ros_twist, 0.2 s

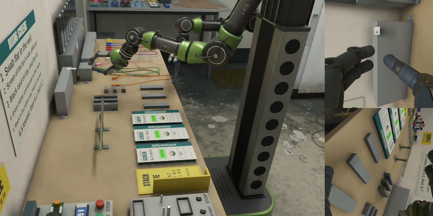R 317 -59 911, 36 81 -47, 19 43 88, 126, tips 0 -75 146, 12 75 146, -12 74 147. L 669 -70 942, 91 -23 -33, -32 9 -94, 12, tips 0 15 146, 12 -14 147, -12 -15 147. Base. Camera 590 1213 1463, -15 -85 -50, -99 15 5

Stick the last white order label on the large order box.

right_twist: {linear: {x: 0.002, y: -0.001, z: -0.001}, angular: {x: 0.00, y: 0.00, z: 0.00}}
right_gripper: {position: 0.126}
right_thumb: {thumb_x: 0.000, thumb_y: 0.000, thumb_z: 0.000}
right_index: {index_x: 0.000, index_y: 0.000, index_z: 0.000}
right_middle: {middle_x: 0.000, middle_y: 0.000, middle_z: 0.000}
left_twist: {linear: {x: 0.121, y: -0.107, z: -0.026}, angular: {x: -0.02, y: -0.11, z: 0.59}}
left_gripper: {position: 0.013}
left_thumb: {thumb_x: 0.000, thumb_y: 0.000, thumb_z: 0.000}
left_index: {index_x: 0.000, index_y: 0.000, index_z: 0.000}
left_middle: {middle_x: 0.000, middle_y: 0.000, middle_z: 0.000}
cmd_vel: {linear: {x: 0.000, y: 0.000}, angular: {z: 0.00}}
